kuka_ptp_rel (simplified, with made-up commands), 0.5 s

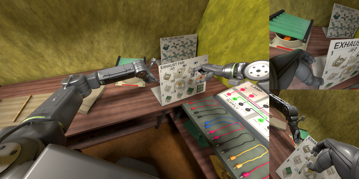R joints 70 63 -61 103 99 -49 -10, 557 -196 1090, 13 31 -94, 68 66 31, 25, tips 13 20 104, 20 58 105, 6 58 105, -9 34 55, -18 33 50. L joints 69 28 -75 92 52 -62 124, 608 -3 984, 11 -78 -62, -72 -49 49, 52, tips 13 -7 104, 17 -70 106, 3 -73 105, -10 -74 102, -23 -75 91. Torso joints 749. Base. Head 14 49. Camera 130 18 1417, 64 16 -75, 25 -97 0

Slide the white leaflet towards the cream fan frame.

R: GRIP(25.7)
L: PTP_REL {A1 -0.76, A2 -4.74, A3 -0.35, A4 -5.23, A5 -1.93, A6 1.29, A7 0.43}
L: GRIP(17.0)
L: SET_thumb({thumb_x -0.1, thumb_y -12.9, thumb_z 0.2})
L: SET_index({index_x 0.0, index_y 10.9, index_z 0.0})
L: SET_middle({middle_x 0.0, middle_y 14.8, middle_z 0.1})
L: SET_ring({ring_x 0.0, ring_y 14.7, ring_z 0.1})
L: SET_little({little_x -0.4, little_y 16.3, little_z 0.1})
